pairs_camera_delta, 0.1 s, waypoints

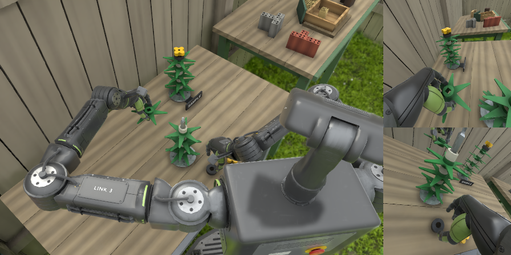R 76 118 1049, -15 64 75, -41 -73 54, 35, tips 15 13 124, 15 81 126, 6 43 74, -10 40 66, -22 39 60. L -153 -58 1048, 37 58 72, -6 79 -61, 27, tips 15 -18 124, 15 -76 126, 6 -45 63, -10 -43 56, -22 -41 51. Base. Camera 1730, 2 -60 -80

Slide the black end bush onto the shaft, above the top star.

R: position x=+0 y=+13 z=+10 rotation rx=+0.0 ry=+0.2 rz=-0.1 grip=+1 thumb thumb_x=+0 thumb_y=+0 thumb_z=+0 index index_x=+0 index_y=+0 index_z=+0 middle middle_x=+0 middle_y=+0 middle_z=-1 ring ring_x=+0 ring_y=+0 ring_z=-1 little little_x=+0 little_y=+0 little_z=+0 | L: position x=+27 y=-26 z=-28 rotation rx=-0.5 ry=+8.6 rz=+10.6 grip=-15 thumb thumb_x=+1 thumb_y=-10 thumb_z=-1 index index_x=+1 index_y=+10 index_z=-1 middle middle_x=+0 middle_y=+0 middle_z=+0 ring ring_x=+0 ring_y=+0 ring_z=+0 little little_x=+0 little_y=+0 little_z=+0 | base forward=+0 left=+0 turn_left=+0.0
